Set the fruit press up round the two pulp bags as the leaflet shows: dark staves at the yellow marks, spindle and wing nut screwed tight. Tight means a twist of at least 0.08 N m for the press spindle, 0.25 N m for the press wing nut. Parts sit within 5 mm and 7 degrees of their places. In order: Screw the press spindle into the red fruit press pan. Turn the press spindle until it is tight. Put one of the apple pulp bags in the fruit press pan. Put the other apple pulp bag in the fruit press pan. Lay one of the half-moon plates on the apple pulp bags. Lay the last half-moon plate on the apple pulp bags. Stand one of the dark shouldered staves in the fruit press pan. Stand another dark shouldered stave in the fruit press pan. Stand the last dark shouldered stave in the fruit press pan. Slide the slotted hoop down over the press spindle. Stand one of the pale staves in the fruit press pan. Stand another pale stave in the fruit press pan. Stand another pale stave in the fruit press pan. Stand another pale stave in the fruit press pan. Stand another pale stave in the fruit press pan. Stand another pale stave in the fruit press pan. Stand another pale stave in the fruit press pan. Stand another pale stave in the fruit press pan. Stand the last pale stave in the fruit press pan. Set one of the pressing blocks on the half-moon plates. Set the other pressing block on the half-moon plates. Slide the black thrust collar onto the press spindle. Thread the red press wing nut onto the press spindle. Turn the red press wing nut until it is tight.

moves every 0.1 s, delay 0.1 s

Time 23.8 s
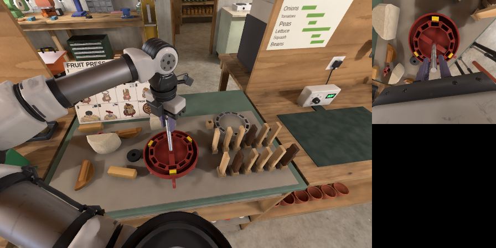C546 R486596339500600500586500449023e418545279

R500500500501440499500e499500498
R500500500500440499500e499501499
R500500500500440500500e500498499
R500500500500440500500e500501501
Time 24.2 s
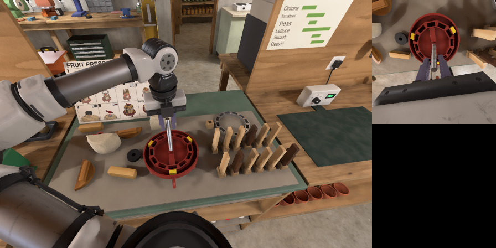C546 R486596339501600501598499522023e418545278

R500500500500440500500e501497499
R500500500500441499500e500500500
R500500500500450500500
R500500500500463500483e501497499
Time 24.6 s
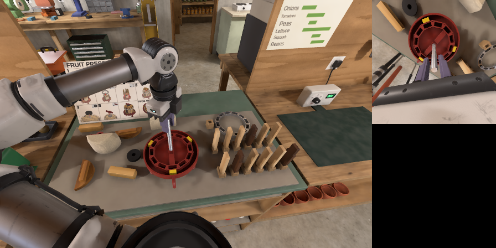C546 R486596339501600500537500593023e418544278

R500500500500478500500
Re499504501
hold
R500500499500502500500
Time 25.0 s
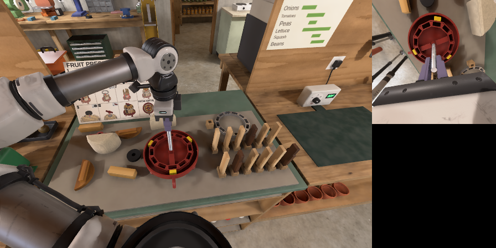C546 R486596339501600500501500600014e419543278

R500500499500520500500
R500500499500542500500
R500500499500556500500
R500500499500560500500
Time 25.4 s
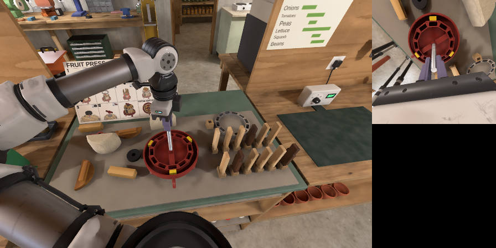C546 R486596339501600500520500598014e418547280

R500500500500561500500e498513506
R500500500500560500500e499503501
R500500500501559500500e499500498
R500500500500560500500e499502500
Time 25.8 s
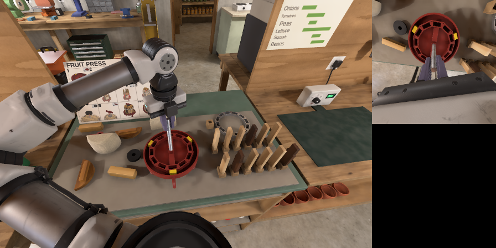C546 R486596339501600500587500549014e417553282

R500500500500560500500e499502500
R500500500501560500500e500498498
R500500500500560500500e500501500
R500500500500560500500e500500500
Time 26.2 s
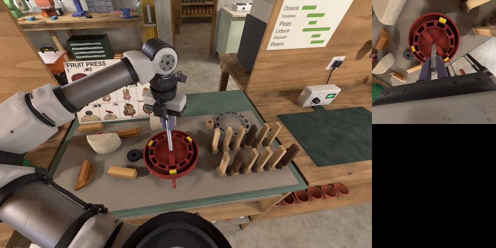C546 R486596339501600500590499456014e417553282

R500500500501560500500e500503501
R500500500501560500500e501497499
R501500500500560501500e500502502
R501500499500560501500e500499500
